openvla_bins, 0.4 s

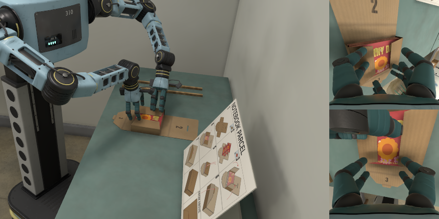R -121 3 1356, 8 71 70, -12 71 -70, 70, tips 18 -43 131, 19 43 131, -19 44 131, -19 -44 131. L -32 -5 1361, -15 99 -4, -6 -5 -100, 72, tips 19 44 131, 19 -44 131, -19 -44 131, -19 44 131. Base. Camera 801, 9 -84 -54

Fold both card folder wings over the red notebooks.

123 136 136 91 151 103 163 128 128 128 128 128 128 128 128 128 128 128 128 128 128 128 128 128 128 175 128 128 128 128 128 128 128 128 128 128 128 128 128 128 128
